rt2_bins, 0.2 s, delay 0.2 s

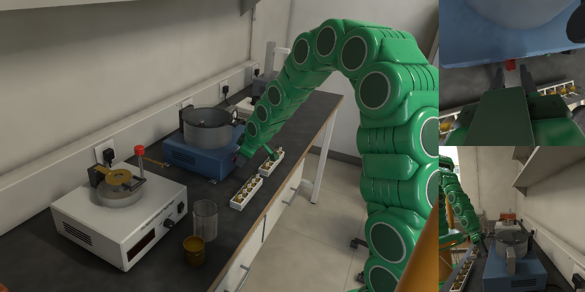R 710 94 58, 50 11 -86, 68 -67 31, 35. Camera -209 438 653, 84 -24 -49, -26 -97 2

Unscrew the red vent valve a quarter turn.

0 130 129 125 128 128 128 161
